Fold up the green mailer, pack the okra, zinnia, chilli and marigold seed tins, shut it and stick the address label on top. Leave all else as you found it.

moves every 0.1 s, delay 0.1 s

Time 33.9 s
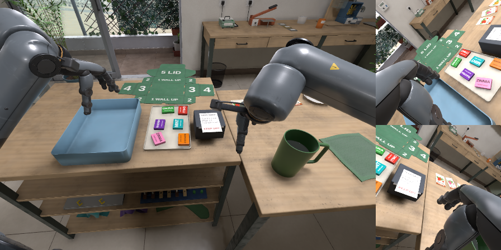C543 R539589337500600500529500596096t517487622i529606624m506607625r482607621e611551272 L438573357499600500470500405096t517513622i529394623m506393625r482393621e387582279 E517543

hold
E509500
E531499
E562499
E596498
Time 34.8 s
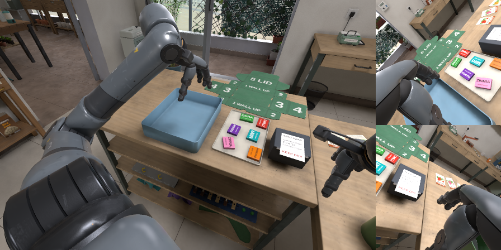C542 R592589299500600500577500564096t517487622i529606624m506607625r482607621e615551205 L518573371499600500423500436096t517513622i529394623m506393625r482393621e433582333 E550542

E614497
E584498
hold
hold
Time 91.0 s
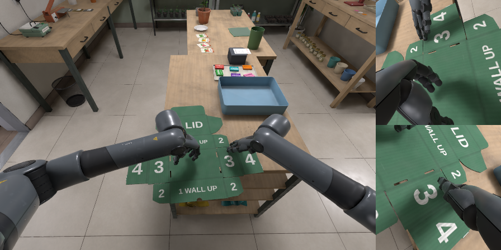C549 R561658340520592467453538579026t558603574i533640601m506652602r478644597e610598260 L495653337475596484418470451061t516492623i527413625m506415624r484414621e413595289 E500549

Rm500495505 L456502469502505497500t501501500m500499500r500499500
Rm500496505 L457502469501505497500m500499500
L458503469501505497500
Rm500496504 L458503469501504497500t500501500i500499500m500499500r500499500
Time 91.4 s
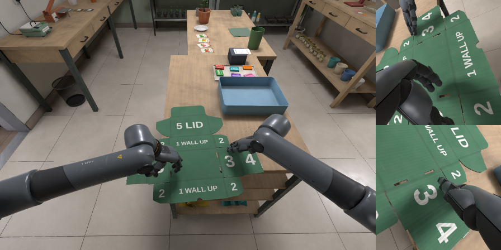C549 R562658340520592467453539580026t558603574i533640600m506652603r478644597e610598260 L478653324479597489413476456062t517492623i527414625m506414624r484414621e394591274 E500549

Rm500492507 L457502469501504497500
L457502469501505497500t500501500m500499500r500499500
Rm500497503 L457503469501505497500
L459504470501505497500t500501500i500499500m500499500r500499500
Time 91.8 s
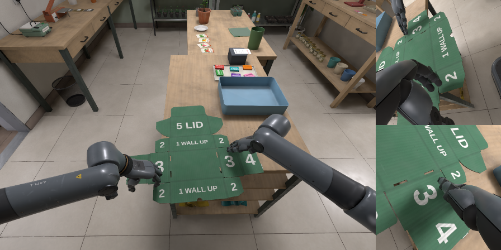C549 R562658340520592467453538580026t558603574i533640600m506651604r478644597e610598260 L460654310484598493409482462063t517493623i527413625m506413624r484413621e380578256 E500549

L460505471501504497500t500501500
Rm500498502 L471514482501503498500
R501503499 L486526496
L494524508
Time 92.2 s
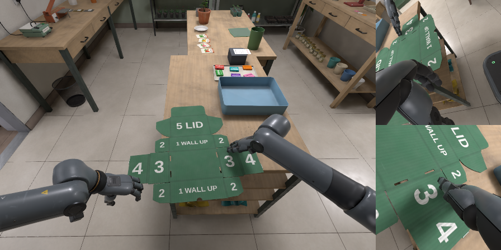C549 R562658340520592467453539580027t558603574i533640600m506653602r478644597e610598261 L445659301487599496407487466065t517494623i527412625m506412624r484412621e373560246 E500549

L495511516499500500500
L494502520
Rm500498503 L494500520
L495500520
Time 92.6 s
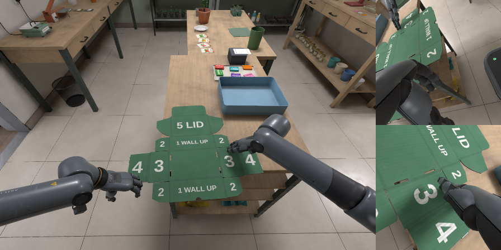C549 R562658340520592467453539579026t558603574i533640600m506653602r478644597e610598261 L443663307487599495407486466065t517494623i527412625m506412624r484412621e374566248 E500549

L494500520
Rm500498502 L495500514
Rm500497503 L498500506
Rm500498502
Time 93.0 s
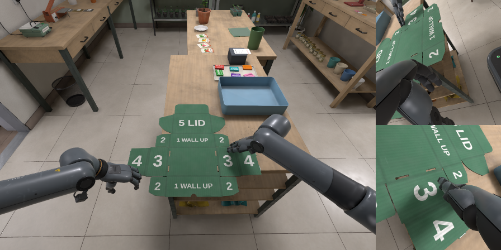C549 R562658339520592467453539580027t558603574i533640600m506653602r478644597e610598260 L441663314487599495407486466065t517494623i527412625m506412624r484412621e375567252 E500549

hold
hold
R500494500 L500489499
R499482499 L500474498t500501500m500499500
R496482492501496502500 L503472505497491497500t500502500i500498500m500498500r500498500
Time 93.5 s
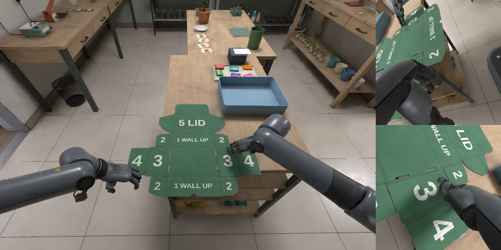C549 R562657339520592466453539579026t558603574i533640600m506652602r478644597e610597260 L441662314487599495407486466065t517494623i527412625m506412624r484412621e375566251 E500549

R491493482504491506500m500501499 L506482516493478492500t500501500i500499500m500499500r500499500
R488503476506488508500i500499500m500502498 L508489524490471490500t500503500i500497500m500497500r500497500e502506507
R487506475506487509500i500503496 L509491528489469489500t500501500i500499500m500499500r500499500e503509509
R486508476506487509500 L510491530489469489500t500504500i500496500m500496500r500496500
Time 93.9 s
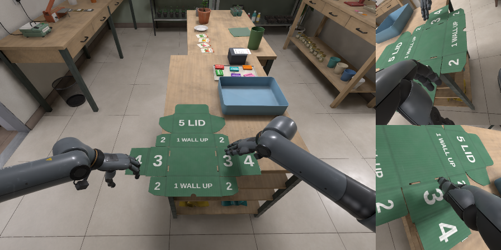C549 R558654333517595473442532575026t558603574i533639601m506652603r478644597e614596254 L443653319499599484418490444068t517495623i527411625m506411624r484411621e375563252 E500549

R486509476506488509500 L511491530489469489500t500501500i500499500m500499500r500499500
R485509476507488509500 L511490531490469490500t500504500i500496500m500496500r500496500
R485509477507488509500 L511489532490469490500t500501500i500499500m500499500r500499500
R485509478506488509500 L512489534490468489500t500505500i500496500m500496500r500496500
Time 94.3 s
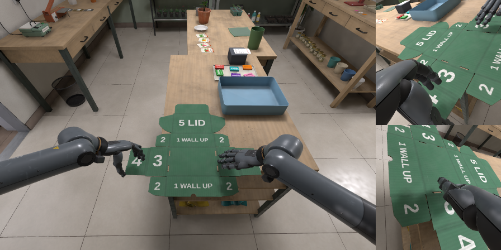C549 R551658322507599487424514563027t558603574i533640600m506653602r478644597e617594241 L449648333527592473454488412075t517499624i528407625m506407624r483407621e377571257 E500549

R484509479506487509500i500499500 L512489535490469489500t500501500i500499500m500499500r500499500
R483510480506487508500i500503496 L511489536490469490500t500505500i500496500m500496500r500496500
R483510481507488508500 L512488537489469490500t500501500i500499500m500499500r500499500
R482510481507488509500 L512487538489468489500t500504500i500496500m500495500r500496500
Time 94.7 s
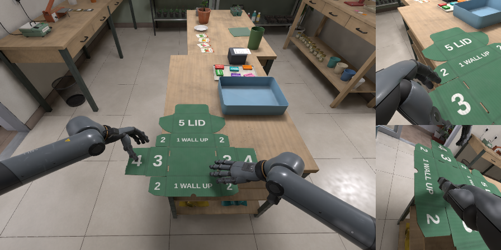C549 R544661314497600495413500550026t558603574i533638602m506653602r478644597e618593236 L455643347550584477490479403080t517502624i528405625m506405624r483405621e380577260 E500549

R481510481506487509500 L511487540490468489500t500501500i500499500m500498500r500499500
R480510482506487509500i500499500 L510487541490468489500t500504500i500496500m500495500r500495500
R480510483506487509500i500503496 L509488541490469490500m500497500
R486507488504491507500 L507491529493478493500e516509518
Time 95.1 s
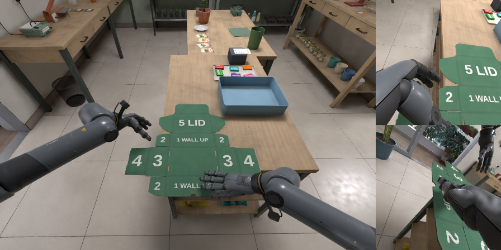C549 R534666306482598504406482530026t558603574i533638602m506653602r478644597e618593234 L460637367571570495534460415089t516506624i528400625m506400624r483401621e390589270 E500549

R494502496 L503496512497491497500
hold
R499500499500500500500
Ri500499500 L500500499
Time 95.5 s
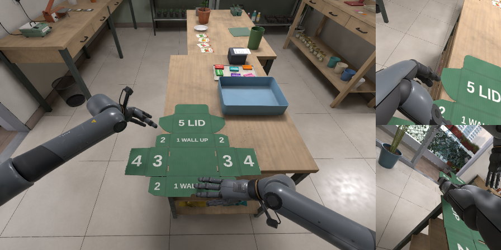C549 R532667304478597505406477524027t558603574i533640600m506653602r478644597e618593234 L462635372575567502543454422092t516507623i529399625m506399624r483399621e392589272 E500549

Ri500503496 Li500501500m500501500r500501500
R500502500 L500502502497497498500
R499505500 L499504506494492495500t500499500r500500499
R499507500 L497505509492490494500r500501500
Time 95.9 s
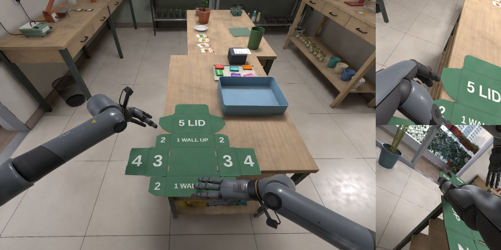C549 R531668303478597505406477524027t558603574i533639601m506653602r478644597e618593234 L462635373575566502544453424091t516508623i528400625m506399624r483399621e392589272 E500549

R499507500i500499500 L497506509491489494500t500499500m500501500
R499506500501500501500 L497505509491489494500r500501500
R498507500 L497505509491490493500t500499500m500501500
R498507500500500501500i501505494 L496505509491490493500t500497501i500501500m500501500r500501500
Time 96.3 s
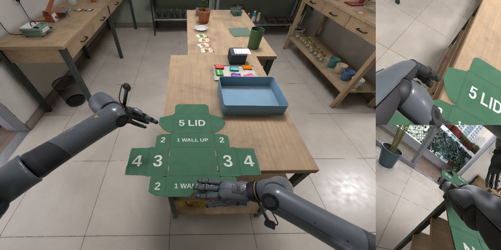C549 R531671303477597506406476524025t558603574i533637603m506653602r478644597e616595234 L461638377581558507550438440089t517506624i528400625m506400624r483400621e396592276 E500549

R498507500 L496507508491490494500t500499500i500499500
R499508500 L496508507492490493500t500499500i500501500r500503500
R500509500 L497508507492492492500t500491501i500504501m500503500r500504500
R500510500 L496508507492494491500t500498500i500503500m500504500r500503500
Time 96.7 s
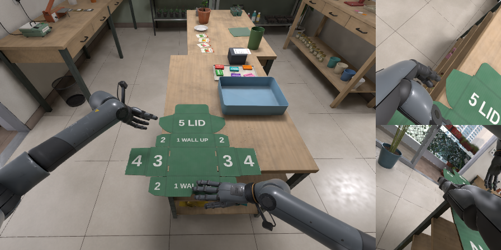C549 R530674304476597506406476524027t558603574i533640600m506653601r478644597e615597235 L459640381585550512550426456087t517504624i528401625m506401624r483402621e399593278 E500549

R500511501i500499500m500501499 L496509506493494491500t500497499i500503499m500505500r500503500
R500511501i500503496 L496511506493494492500t500500499i500502499r500503500
R500511500m500499501 L496511506492494492500i500503499
R500508500r500499501 L498507504494496494500i500502500r500501500
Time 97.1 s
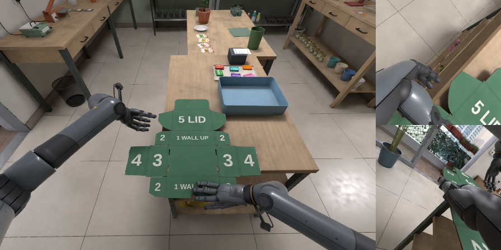C549 R530678304476597506406475524027t558603574i533638602m506654600r478645596e614599235 L458644383590542515544416468078t517500624i528405625m506406624r483406621e402594280 E500549

R500504500m500499501 L499503501498498497500
Rr500498502
Ri500499500
Rr500497503
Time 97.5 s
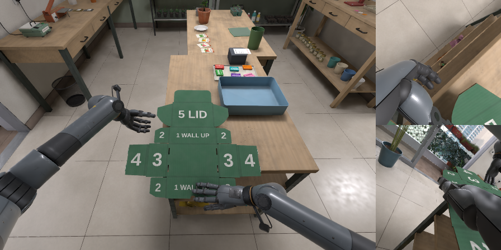C549 R530680304476597506406475524027t558603574i533640600m506653602r478646595e613599235 L457645384591537516540412473077t517500624i528407625m506406624r483407621e403595281 E500549

Rr500497504 L503502501500501499500t500497500i500503500m500504500r500503500
Ri501505494 L517508503501503496500t500495500m500502500
Rr500497504 L531512504503506493500t500487501i499508501m500504500r500505500
L538510504503509491500t500496500i500504500m500504500
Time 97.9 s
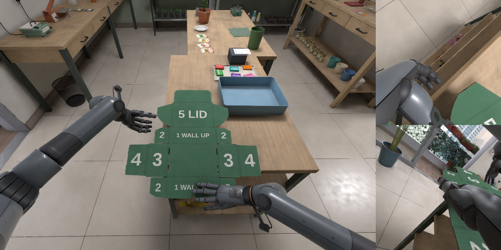C549 R530680304476597506406475524025t558603574i533637603m506653602r478645596e614599236 L460647385593535515537412472072t517498624i528409625m506409624r483409621e405596282 E500549

L537506502502509491500t500492500i500505500r500505500
Ri500499500r500498502 L530503501500508493500t500501499i500500499r500502500
Ri500503496 L524502501500506495500t500498500i500504500m500505500r500505500
L520502501500506496500t500498500i500502500m500501500
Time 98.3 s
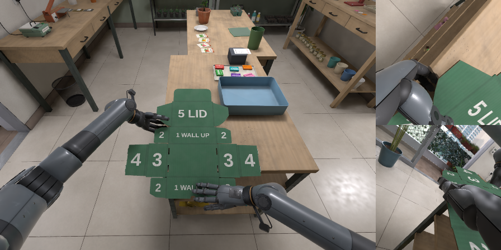C549 R530680304476597506406475524026t558603574i533638602m506653602r478645597e613599235 L476649386598521502521408466060t517490624i527414625m506412624r484414621e417598288 E500549

Rr500497503 L518502501500505496500t500490500i500506500m500503500r500505500
R500498500 L511502502499503498500t500499500i500502500m500502500r500502500
R500495499 L504502502t500497500i500503500r500503500
R500494499i500499500 L500502503498500500500t501489498i499508499m500506499
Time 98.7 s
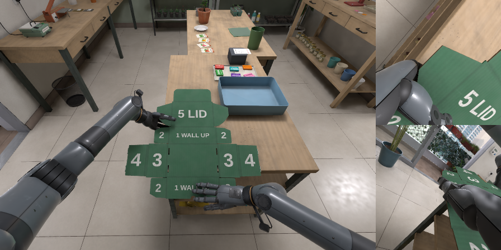C549 R530680304476597506406475524027t558603574i533640600m506653602r478644597e613599235 L482650386598517496515407465051t517484624i527419625m506416624r484418621e421598291 E500549

R500494499i500503496 L499502503498500500500t500499500i500503500m500505500r500504500
R500494500 L500502502i500501500m500501500
R499493500r500501500 L500502502499500500500m500502501r500502500
R498489503r500502498
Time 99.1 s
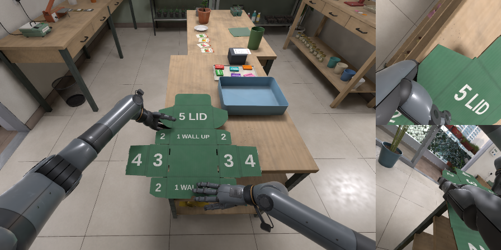C549 R530677303476597506406476524027t558603574i533639601m506653602r478642599e614598235 L482651387598517496515407467044t517482623i526423624m506420624r485421621e424597293 E500549

R495487507499502500500i500499500 Lm500502500
R489488513498510502500r500502497
R482490516497518503500i500503496r500502497
R479490517496521503500 Lr500499500
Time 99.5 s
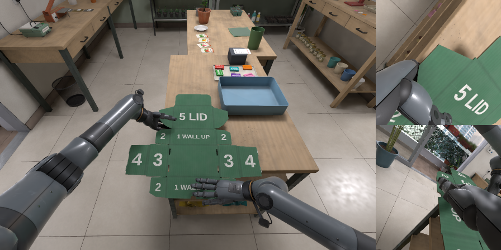C549 R528672306476597506408475530026t558603574i533638603m506653602r478642600e614599235 L482651388599517496514406468046t517484624i526422624m506422625r485422621e424596293 E500549

R477490518495522503500 Li500500501
R477492519495522503500e454536476
R479495520496521503500
R485505516498513502500 Lr500499500
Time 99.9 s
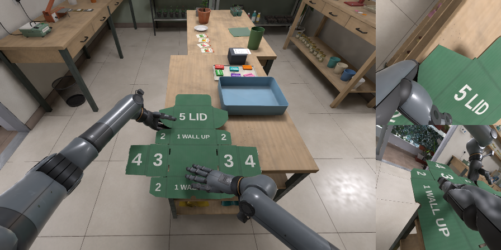C549 R518668314474596507423475559027t558603574i533640600m506653602r478642600e599612227 L482651388598517496515406468046t517484624i526422625m506422624r485422621e424596294 E500549

R491514511i500499500
R496519506i500503496 L500498500504501500500r500499500
R499519503r500502497 L499496499508502499500i500501499
R500520501r500502498 L497494499509503498500
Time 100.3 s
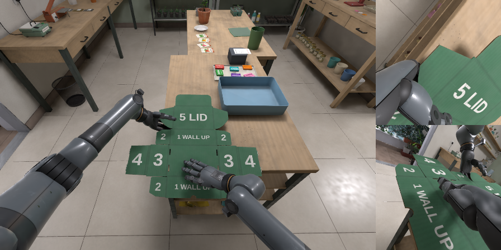C549 R514672320472596508431474568026t558603574i533638602m506653602r478643599e590618226 L482651388598517496515407466046t517484624i526422625m506422624r485422621e424597293 E500549

R500521501m500501499r500501499 L497495499508503498500
R500517500m500498501 L499497501505502499500
Ri500502497m500496504r500498502 L500500502
R501511499
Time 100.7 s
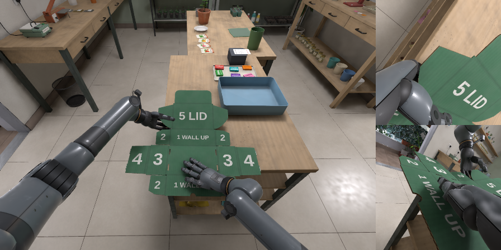C549 R513677321470594513432469566030t558603574i533643597m506657596r478649591e590618227 L481649387599515494511411455047t517484624i526421625m506422625r485421621e421599291 E500549

Rm500495507r500496504 Li500503500
Ri500500498m500494507r501495505 L500498499502500500500
Ri500500498m500493508r501495505 L499493494508502498500e487504489
Ri500500498m500494507r501494505 L498489489514505497500e482507483
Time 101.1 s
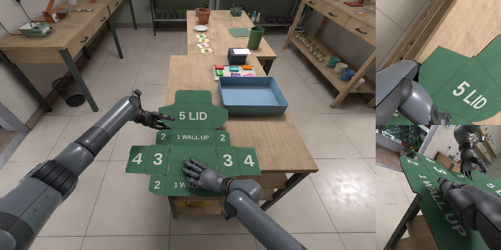C549 R513677321470594514432469566030t558603574i533643597m506657597r478649591e590618227 L481648387599515494511412454046t517484624i526421625m506422625r485421621e421599290 E500549

Ri500500497 L498487487517507496500m500501500
Ri500498500r501495504 L497487486518507495500i500503500r500501500
Ri500499499m500491510r501494505 L498488485518507495500
Ri500499501m500491511r501493507 L498489485517506496500i500503500m500502500
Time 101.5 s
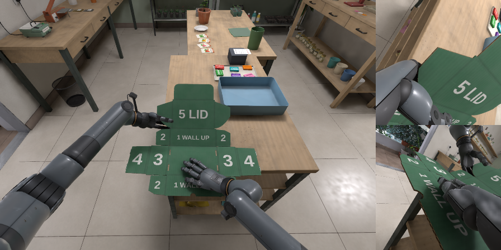C549 R513677321470595513432469566030t558603574i533643594m506657596r478648590e590618227 L481642380599511488500427432047t517484624i526421625m506421625r485421621e414604280 E500549

Rm500490512r501493508 L498491483517504496500
Rm500490512r501493509 L498494481519503496500
Ri500499502r501492510 L498496479519502497500
Rm500489512r501492510 L498498479519502497500i500503499
